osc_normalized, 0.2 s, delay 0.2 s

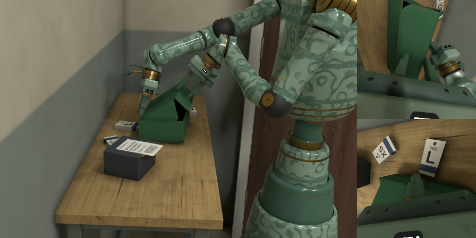R 601 21 69, 22 33 -92, 25 -93 -27, 0. L 449 19 156, 64 -5 -77, 77 -5 64, 36. Base. Camera 428 1348 542, 3 -94 -35, -100 -4 3

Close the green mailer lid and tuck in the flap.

[-0.002, 0.002, -0.003, 0.000, 0.000, 0.000, 0.92, -0.002, -0.002, -0.010, 0.000, 0.000, 0.000, 0.31, 0.000, -0.001, -0.001]
